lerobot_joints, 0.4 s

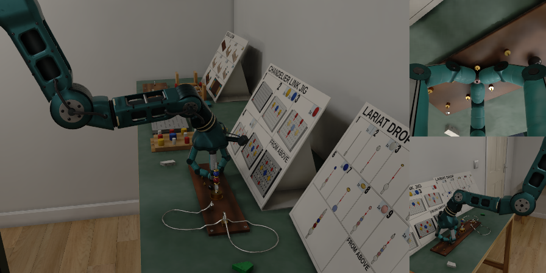R joints -6 12 82 18 -59 151, 510 71 6, 0 0 -100, -87 -50 0, 8, tips 0 -12 136, 9 5 136, -11 7 136. Torso joints 792. Camera 344 -913 505, 14 92 -35, 99 -16 -2
{"j1.pos": -5.6, "j2.pos": 12.3, "j3.pos": 82.5, "j4.pos": 18.0, "j5.pos": -58.7, "j6.pos": 151.4, "grip.pos": 5, "thumb_x.pos": 0.0, "thumb_y.pos": -12.4, "thumb_z.pos": 135.8, "index_x.pos": 9.5, "index_y.pos": 5.5, "index_z.pos": 135.9, "middle_x.pos": -11.3, "middle_y.pos": 6.5, "middle_z.pos": 135.8, "t1.pos": 792.0}

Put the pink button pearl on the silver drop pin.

{"j1.pos": -5.5, "j2.pos": 12.3, "j3.pos": 84.8, "j4.pos": 17.7, "j5.pos": -61.0, "j6.pos": 152.1, "grip.pos": 0, "thumb_x.pos": 0.0, "thumb_y.pos": -8.2, "thumb_z.pos": 133.1, "index_x.pos": 3.8, "index_y.pos": 1.6, "index_z.pos": 131.7, "middle_x.pos": -4.7, "middle_y.pos": 2.8, "middle_z.pos": 131.3, "t1.pos": 792.0}
